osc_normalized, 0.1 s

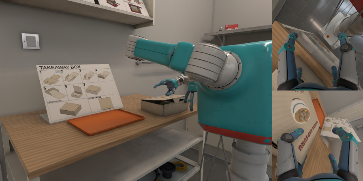R 526 -60 99, 11 94 -33, 95 0 32, 98, tips 0 -55 124, 57 0 123, 0 56 123, -57 0 123. L 265 -57 66, -7 -28 -96, -100 -3 8, 126, tips 0 72 123, 72 0 123, 0 -78 120, -72 0 123. Base. Camera -219 758 275, 76 -63 -16, -64 -77 0

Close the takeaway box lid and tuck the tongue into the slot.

[0.000, 0.000, 0.000, 0.000, 0.000, 0.000, -0.71, 0.000, -0.007, 0.000, 0.000, 0.000, 0.000, 0.000, 0.000, 0.000, 0.000, 0.000, 0.000, -0.005, 0.067, 0.033, 0.000, 0.000, 0.000, -1.00, 0.000, 0.000, 0.000, 0.000, 0.000, 0.000, 0.000, 0.000, 0.000, 0.000, 0.000, 0.000, 0.000, 0.000, 0.000]
